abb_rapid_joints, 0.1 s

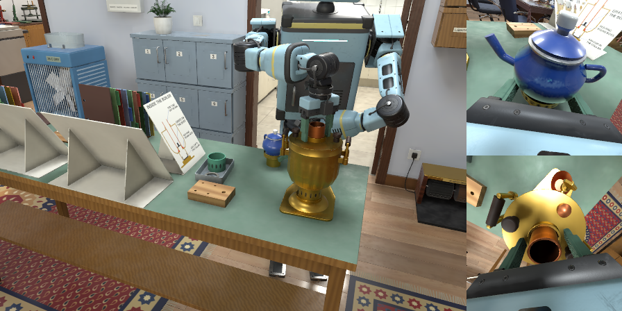R joints 100 10 -86 63 88 -92 21, 557 -50 1050, 0 1 -100, -53 85 1, 76. L joints 67 4 -123 104 -30 -57 -80, 280 -170 846, 51 -78 -37, -84 -55 0, 84. Torso joints 503. Base. Camera 1572 -184 1458, -89 -11 -44, -12 99 0
T_ROB_R: MoveAbsJ [100.3,10.1,-86.3,63.4,88.5,-92.4,21.1], vmax, fine, tool0;
T_ROB_R: g_MoveTo 75.6;
T_ROB_L: MoveAbsJ [67.4,4.1,-122.6,103.6,-29.9,-56.6,-80.2], vmax, fine, tool0;
T_ROB_L: g_MoveTo 83.6;
Set_torso [503.4];
Set_base [0.0,0.0,0.0];

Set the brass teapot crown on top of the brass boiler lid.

T_ROB_R: MoveAbsJ [100.5,10.1,-86.1,63.4,88.6,-92.6,21.1], vmax, fine, tool0;
T_ROB_L: MoveAbsJ [67.6,4.2,-122.5,104.0,-29.7,-56.8,-80.4], vmax, fine, tool0;
T_ROB_L: g_MoveTo 73.6;
Set_base [-0.2,0.2,0.0];
